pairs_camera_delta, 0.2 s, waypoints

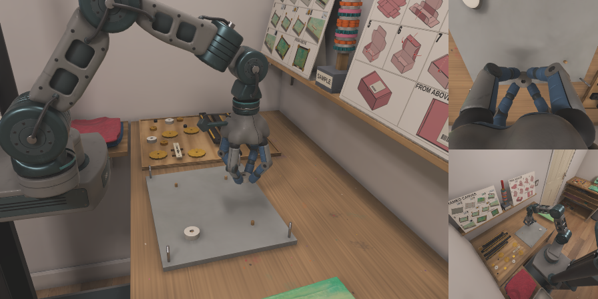R 47 58 855, -1 90 44, 52 -37 77, 28, tips 0 -22 157, 22 0 157, 0 25 157, -24 0 157. Base. Camera 520, 1 -90 -44

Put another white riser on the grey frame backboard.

position x=+13 y=+26 z=-48 rotation rx=-0.2 ry=+0.1 rz=+0.0 grip=-15 thumb thumb_x=+0 thumb_y=+14 thumb_z=-7 index index_x=-22 index_y=+2 index_z=-11 middle middle_x=+0 middle_y=-24 middle_z=-12 ring ring_x=+24 ring_y=+2 ring_z=-12 | base forward=+0 left=+0 turn_left=+0.0
